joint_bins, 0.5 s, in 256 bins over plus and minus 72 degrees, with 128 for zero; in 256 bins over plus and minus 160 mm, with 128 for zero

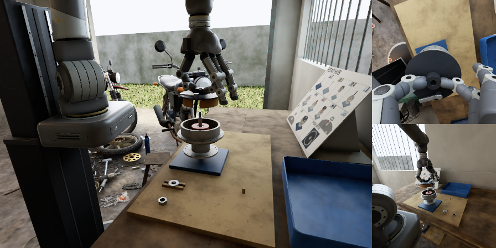R joints 38 -6 36 123 -15 72 8, 432 6 236, 1 1 -100, 85 -53 0, 22, tips 0 -25 157, 30 94 176, 0 21 160, -30 95 176. Torso joints 691. Camera 475 -635 361, -13 93 -33, 99 13 -3

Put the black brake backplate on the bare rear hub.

128 129 127 130 128 124 129 13 128 128 128 128 128 128 128 128 128 128 128 128 128
